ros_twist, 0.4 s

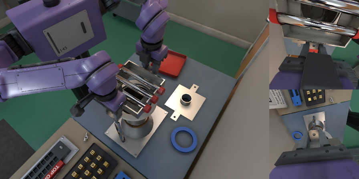R 551 -85 310, 0 0 -100, -98 -22 0, 32. L 505 123 310, 0 -1 -100, -98 -22 1, 32. Base. Camera 805 -171 823, -45 31 -84, 65 76 -6

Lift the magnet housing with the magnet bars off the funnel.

right_twist: {linear: {x: -0.140, y: -0.040, z: 0.040}, angular: {x: 0.00, y: 0.00, z: 0.00}}
right_gripper: {position: 0.022}
left_twist: {linear: {x: -0.139, y: -0.039, z: 0.039}, angular: {x: 0.00, y: 0.00, z: 0.00}}
left_gripper: {position: 0.000}
cmd_vel: {linear: {x: 0.000, y: 0.000}, angular: {z: 0.000}}
